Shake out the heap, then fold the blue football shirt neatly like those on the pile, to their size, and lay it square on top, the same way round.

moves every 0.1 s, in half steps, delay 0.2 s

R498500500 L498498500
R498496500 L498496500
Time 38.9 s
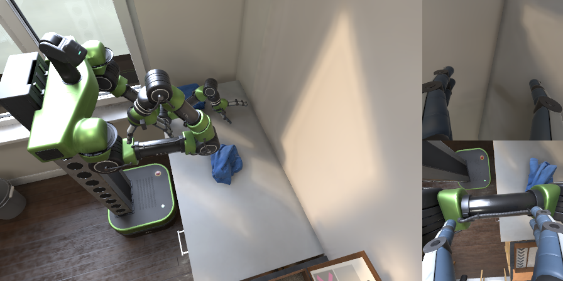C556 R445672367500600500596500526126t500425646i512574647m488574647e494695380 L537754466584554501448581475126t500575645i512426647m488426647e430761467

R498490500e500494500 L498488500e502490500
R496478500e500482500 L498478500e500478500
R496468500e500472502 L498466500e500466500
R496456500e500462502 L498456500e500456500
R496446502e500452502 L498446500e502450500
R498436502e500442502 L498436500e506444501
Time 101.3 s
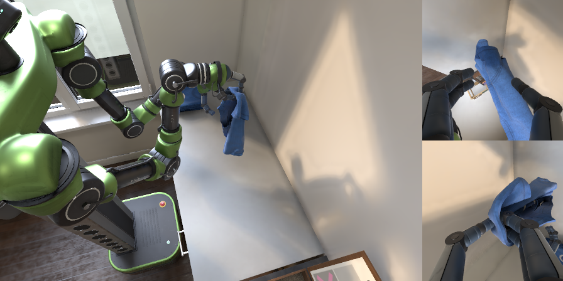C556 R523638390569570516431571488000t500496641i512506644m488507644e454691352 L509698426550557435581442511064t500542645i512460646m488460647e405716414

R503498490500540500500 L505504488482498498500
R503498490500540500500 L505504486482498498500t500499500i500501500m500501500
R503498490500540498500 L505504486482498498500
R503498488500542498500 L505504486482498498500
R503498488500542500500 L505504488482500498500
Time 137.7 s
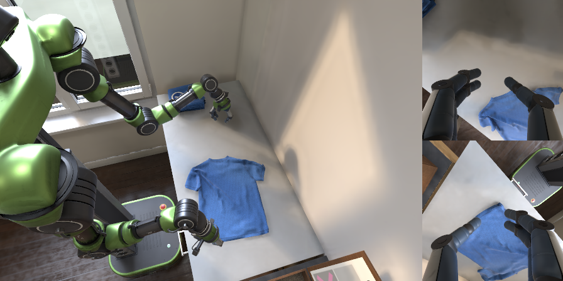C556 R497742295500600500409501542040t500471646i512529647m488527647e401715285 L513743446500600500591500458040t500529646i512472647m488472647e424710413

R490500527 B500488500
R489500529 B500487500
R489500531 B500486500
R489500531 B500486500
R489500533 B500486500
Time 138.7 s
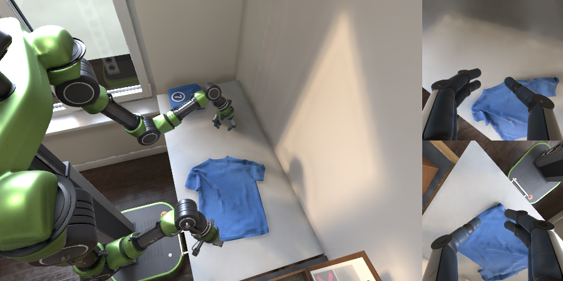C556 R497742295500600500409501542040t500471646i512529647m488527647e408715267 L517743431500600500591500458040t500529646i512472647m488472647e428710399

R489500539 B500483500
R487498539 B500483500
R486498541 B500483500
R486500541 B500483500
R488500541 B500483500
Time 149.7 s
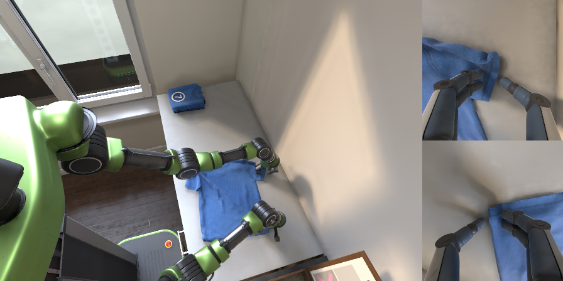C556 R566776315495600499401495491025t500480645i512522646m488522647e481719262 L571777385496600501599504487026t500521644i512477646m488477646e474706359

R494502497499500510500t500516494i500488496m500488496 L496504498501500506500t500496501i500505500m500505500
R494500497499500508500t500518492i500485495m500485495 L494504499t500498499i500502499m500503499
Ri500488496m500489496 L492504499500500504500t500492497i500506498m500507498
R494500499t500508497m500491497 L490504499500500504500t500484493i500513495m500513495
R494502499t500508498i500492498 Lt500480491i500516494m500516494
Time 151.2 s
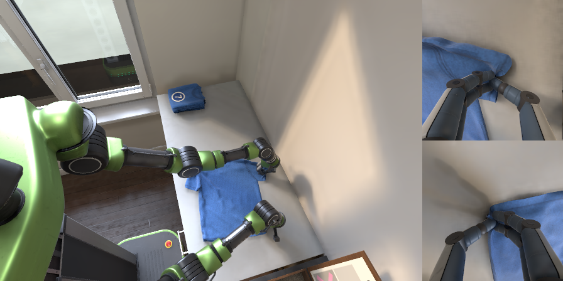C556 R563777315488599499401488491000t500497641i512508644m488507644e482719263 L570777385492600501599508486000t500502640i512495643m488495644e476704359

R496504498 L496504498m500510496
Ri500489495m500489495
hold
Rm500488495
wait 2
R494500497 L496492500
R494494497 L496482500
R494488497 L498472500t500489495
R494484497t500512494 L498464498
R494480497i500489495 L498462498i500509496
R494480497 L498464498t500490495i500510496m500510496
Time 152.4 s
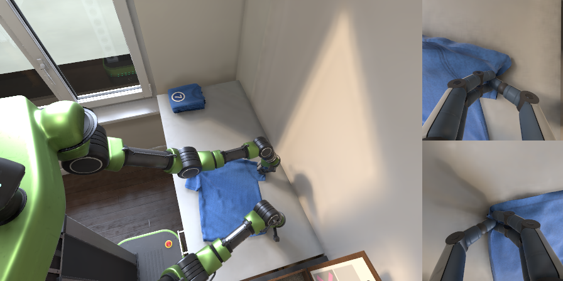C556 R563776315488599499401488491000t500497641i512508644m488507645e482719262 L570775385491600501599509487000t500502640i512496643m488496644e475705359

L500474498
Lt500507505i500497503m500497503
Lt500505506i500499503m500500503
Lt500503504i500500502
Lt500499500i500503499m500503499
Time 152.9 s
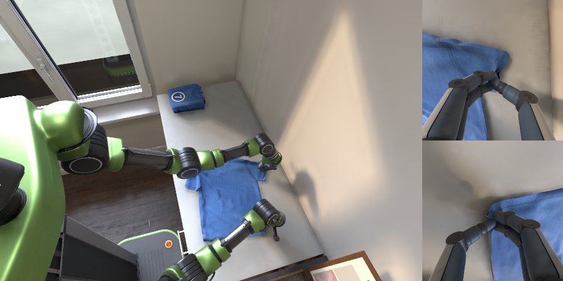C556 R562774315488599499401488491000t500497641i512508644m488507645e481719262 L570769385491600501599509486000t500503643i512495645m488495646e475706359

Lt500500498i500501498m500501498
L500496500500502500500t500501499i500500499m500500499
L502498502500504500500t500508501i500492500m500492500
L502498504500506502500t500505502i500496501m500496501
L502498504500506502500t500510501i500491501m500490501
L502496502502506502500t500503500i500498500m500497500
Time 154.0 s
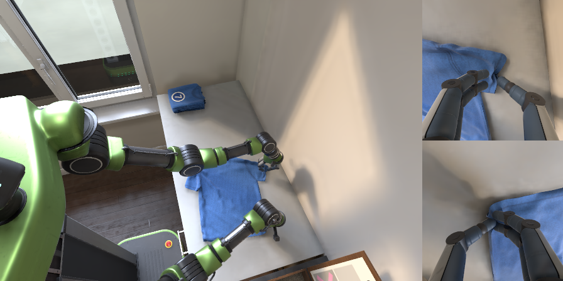C556 R562773315488599499401488491000t500497641i512508644m488507645e481719262 L571769386490599502598510481015t500517645i512485646m488485647e478702360

L502496504502504502500t500502500i500498500m500498500
L500496502500506500500t500507500i500493500m500493500
L500496502500506500500t500502500i500498500m500498500
L502496502500506500500t500507500i500493500m500493500
L502496502500504502500
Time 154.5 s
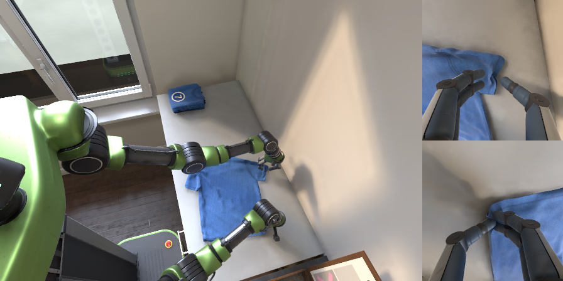C556 R562774315488599499401488491000t500497641i512508644m488507645e481719262 L572769387489599503597511477030t500524645i512477646m488477647e480699361

L502496502i500495500
L498498500
hold
hold
hold
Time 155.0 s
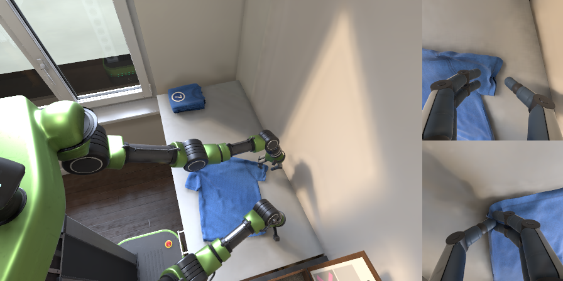C556 R562773315488599499401488491000t500497641i512508644m488507645e481719262 L573769388488599503596512475042t500530646i512471646m488471647e482696362

hold
hold
L494496497
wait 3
L498508498502502500500
L498518498
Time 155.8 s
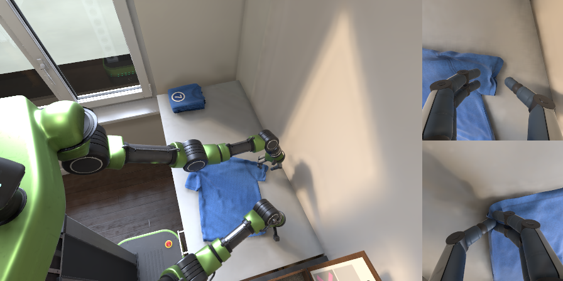C556 R562773315488599499401488491000t500497641i512508644m488507645e481719262 L572769388488599503596512475042t500530646i512471646m488471647e481697362

L498524498
L498526498
L498526498
L496524498
L496514498
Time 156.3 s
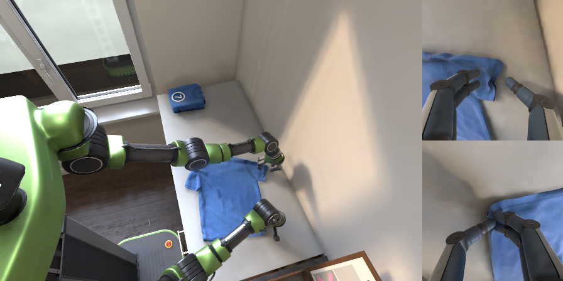C556 R562774315488599499401488491000t500497641i512508644m488507645e481719262 L573773388488599503596513474042t500530646i512471646m488471647e483694362

hold
hold
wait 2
Lt500502501
L492502497
hold
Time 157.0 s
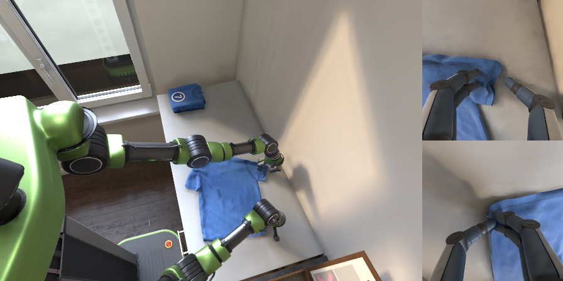C556 R562773315488599499401488491000t500497641i512508644m488507645e481719262 L573776388489599503596512474040t500529645i512471646m488471647e485691363

Lt500503501
hold
hold
Lt500504501
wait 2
Lt500499500i500501500m500502500
L490502499t500495499i500504499m500504499
Lt500489497i500508498m500509498
L486502499502500504500t500482495i500513497m500513497
Lt500485495i500512497m500512497
L490496499t500487496i500511497m500511497
L490496499502500502500t500493498i500508498m500508498
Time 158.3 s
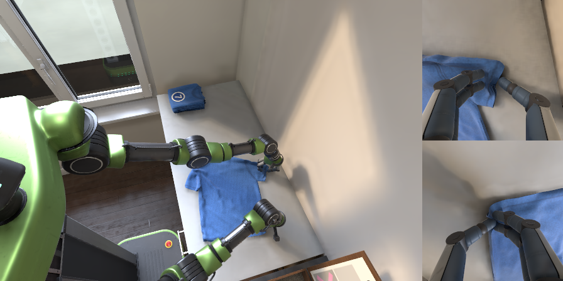C556 R562774315488599499401488491000t500497641i512508644m488507645e481719262 L572777388487599504596513474017t500515642i512480644m488482645e485692363

L490498499t500498501i500504500m500504500
L490502497500500502500i500502501
L490502497500500502500t500503503i500499502m500499502
L488504499t500501501i500500501m500500501
L488504499t500501501i500500501m500500501
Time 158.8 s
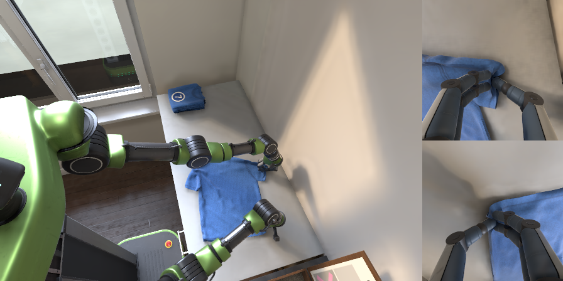C556 R562773315488599499401488491000t500497641i512508644m488507645e481719262 L571777389486599504595515474002t500508641i512489643m488490643e485691363

L486506499t500496499i500504499m500503499
L486504499m500503500
Lt500491497i500507498m500507498
L488502499t500490495i500508497m500508497
L488502499t500488495i500509497m500509497
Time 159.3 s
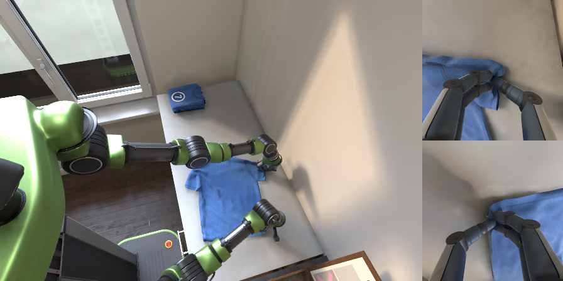C556 R562773315488599499401488491000t500497641i512508644m488507645e481719262 L571777389486599504595515474000t500506641i512492643m488493643e484693363

L488504499i500509497m500509497
L488502499
L488504499t500488494i500510497m500509497
L488504499i500510496
Lt500487493m500509496
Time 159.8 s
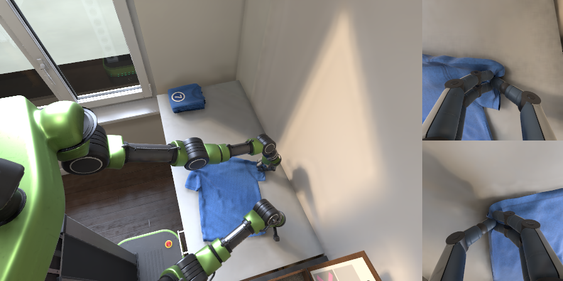C556 R562773315488599499401488491000t500497641i512508644m488507645e481719262 L570777389486599504595515474000t500506641i512493643m488494643e482695363

Li500510496
Lm500509496
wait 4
R498498500500500496500 L490488501500498498500
R498498500501500492500 L488472501501496494500
R498500498501498490500 L484458501499494492500
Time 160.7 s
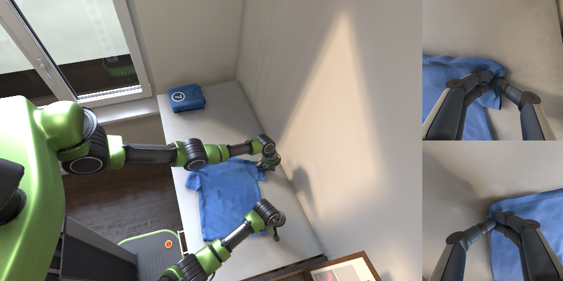C556 R562773315488599499401488491000t500497641i512508644m488507645e481719262 L569777389486599504595515474000t500506642i512493644m488495643e482696363

R498500498501498490500 L480450498499494490500
R496494496501498490500 L476450496499494490500
R492488497503500490500 L474452494499496492500m500509496
R488484497503500490500 L470456493499494492500
R486484497503500490500 L466458493499494492500
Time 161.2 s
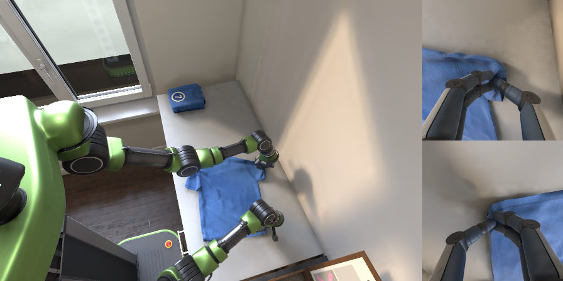C556 R562773315495600499401495490000t500497641i512508644m488507645e478722261 L566769389492600503597508478000t500505641i512493644m488495643e471709360

R484484495501498490500 L461460491499494490500
R482484496501498490500 L457460490499494490500
R478486496501498490500 L453464492499494490500
R478486496501498490500i500488495 L451468492499494492500
R478490494501498490500 L449472491499496492500
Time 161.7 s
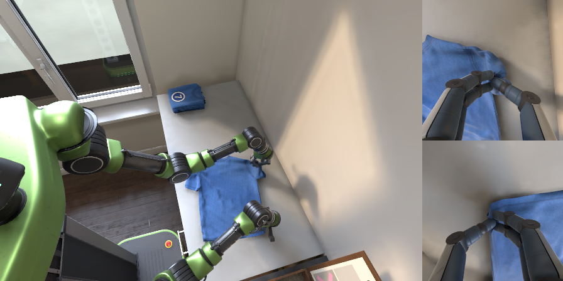C556 R559770314503600501401503489000t500497641i512508644m488507645e472726258 L559760388500600502598501482000t500505641i512493644m488495643e461718357

R478490494501500490500 L447474489499496492500
R476492494501500490500 L445478489499494492500m500509496
R476490494501500490500 L441482489499494492500
R474494494501498490500 L439486489499494492500
R476494494501498490500 L439488489499494490500
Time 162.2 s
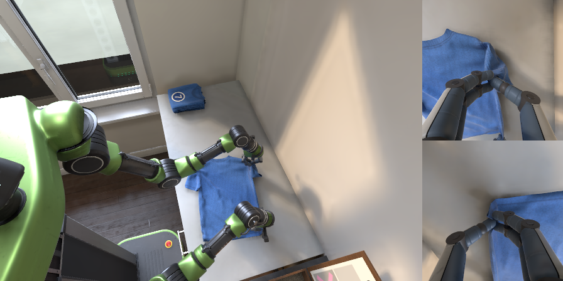C556 R555768314510599501401510488000t500497641i512508644m488507645e466729255 L548754386506600501599494486000t500505641i512493644m488495643e449726354

R474496496503498490500 L441492489499494490500i500510495m500509496
R476496496503498490500 L441496489499494490500i500510496
R474500496501498490500 L441502489499494492500t500490495
R476500494501500490500m500488494 L441506489499494492500i500508497
R476502494501500490500 L443508489499496492500t500508506i500496504m500496504
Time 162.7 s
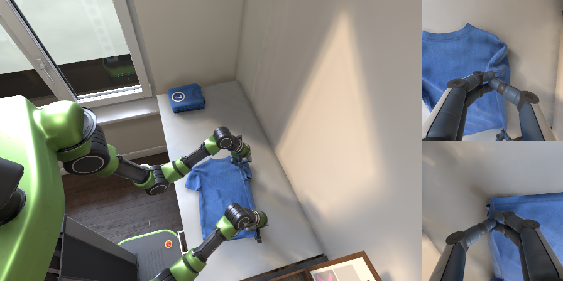C556 R550767313518598503402518487000t500497641i512508644m488507645e460732251 L535753384514599501599486491000t500502640i512496643m488496643e436732349

R484502497501500492500t500512494 L459506492t500506506i500498504m500498504
L478502496500498496500t500504504i500500502
Lt500501501i500501500m500501500
R498500498 Lt500490495i500509496m500508496
Lt500482490i500514493m500514493
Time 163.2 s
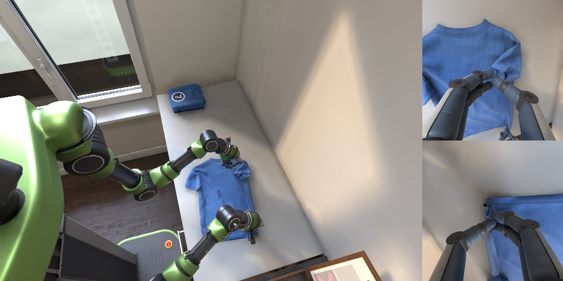C556 R547767312523597503404524487000t500497641i512508644m488507645e456733248 L526754383519598501598481494000t500507645i512494647m488494647e427735346

Lt500481489i500515492m500515492
R498498498 Lt500489495i500509496m500509496
L498498500500504498500t500493496i500506497m500506497
L499498508497512490500t500498499i500501499m500501499
L498498518493522483500t500507501i500494501m500494501
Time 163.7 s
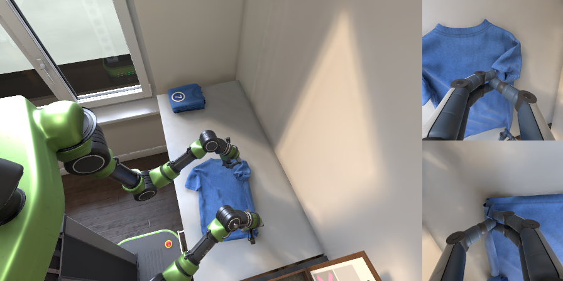C556 R547767312523597503404523487000t500497641i512508644m488507645e456733248 L526754383519598501598481494000t500502643i512498645m488498645e427735346

L498500522492528477500t500512502i500489502m500489502
L500498524492530475500
L500498524490530475500t500509501i500491501m500491501
L500498524490530475500t500506501i500494500m500494500
L500498524490530475500t500505501i500495500m500495500
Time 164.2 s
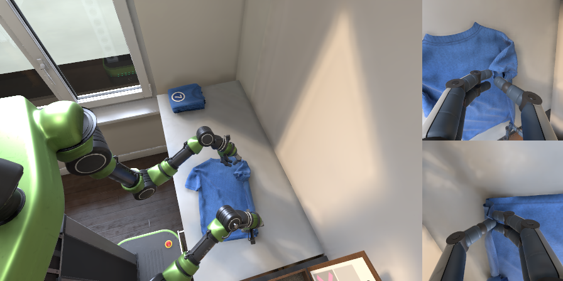C556 R547767312523597503404523487000t500497641i512508644m488507645e456733248 L527754387531595492592468478009t500514645i512488647m488487647e426735348

L502500522492530475500t500505501i500495500m500495500
L502500522492530475500t500503500
L502502518492530477500t500503500i500496500m500496500
L503506514492526481500m500498500
L505510510493524485500t500503500i500497500m500497500
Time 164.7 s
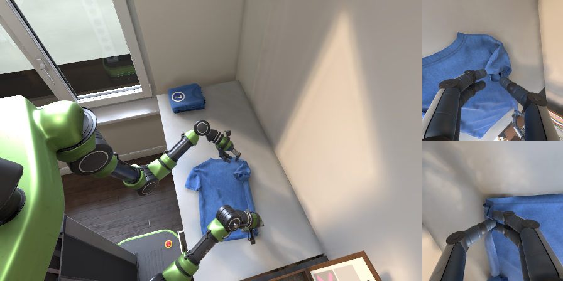C556 R547767312523597503404523487000t500497641i512508644m488507645e456733248 L527754391543588479579452463022t500520646i512481647m488481647e427734353

L507514507493522489500
L508514505495522492500t500503500i500497500m500497500
L508516503495522494500
L508516503495522494500t500503500i500497500m500497500
L508516503495522492500
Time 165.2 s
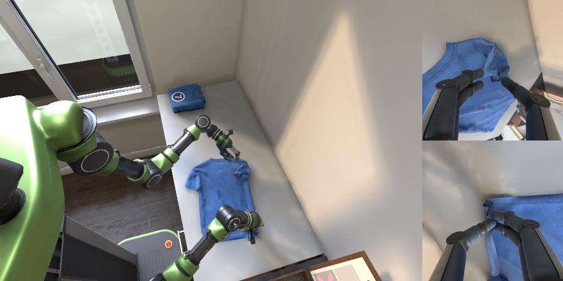C556 R547767312523597503404523487000t500497641i512508644m488507645e456733248 L529757394548580464564441452031t500524646i512476647m488477647e432731361

L506514501495518492500
L504508500496512496500
L502504498
hold
hold
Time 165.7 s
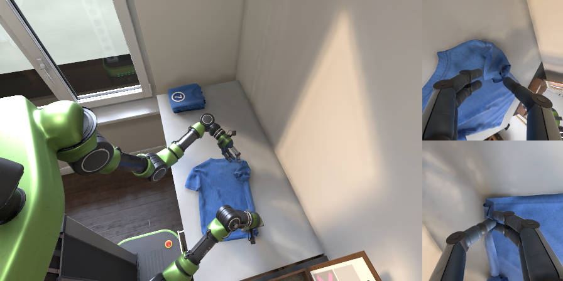C556 R547767312523597503404523487000t500497641i512508644m488507645e456733248 L531760394546577455555436446035t500527646i512474647m488474647e436728366

hold
hold
hold
L500500498
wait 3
L506502495507498507500t500501500i500499500m500499500
L513508491515496515500t500502500
